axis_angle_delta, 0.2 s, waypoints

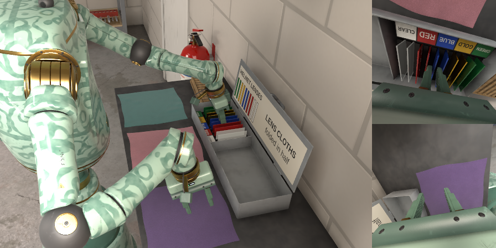R 351 -370 123, 26 -1 -96, -96 1 -26, 50. L 560 60 61, 26 0 -97, -1 100 0, 12. Base. Camera 160 -998 861, 19 78 -59, 97 -24 0

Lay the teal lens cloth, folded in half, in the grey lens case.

right position: 0.0 2.6 0.0; rotation: 0.84 0.22 0.50 0.1
left position: -0.3 0.0 2.3; rotation: -0.64 0.53 0.55 0.1
base: 0.0 0.0 0.0
